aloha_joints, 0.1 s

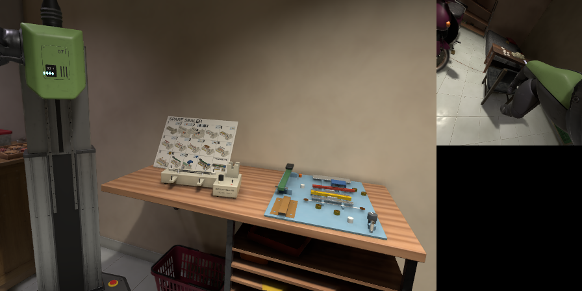R joints -40 95 25 77 90, 334 -724 1150, 20 10 -98, 96 19 21, 16, tips 15 25 124, 15 68 125, 6 44 74, -10 40 66. Torso joints 809. Base. Camera 1219 -34 1235, -83 52 -20, 53 85 4
[-0.707, 1.666, 0.428, 1.338, 1.574, 0.17, 0.015, 0.025, 0.124, 0.015, 0.068, 0.125, 0.006, 0.044, 0.074, -0.010, 0.040, 0.066, 0.809, 0.000, 0.000, 0.000]

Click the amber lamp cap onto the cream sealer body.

[-0.706, 1.666, 0.430, 1.338, 1.575, 0.17, 0.015, 0.025, 0.124, 0.015, 0.069, 0.125, 0.006, 0.044, 0.074, -0.010, 0.040, 0.067, 0.809, 0.025, 0.001, 0.121]
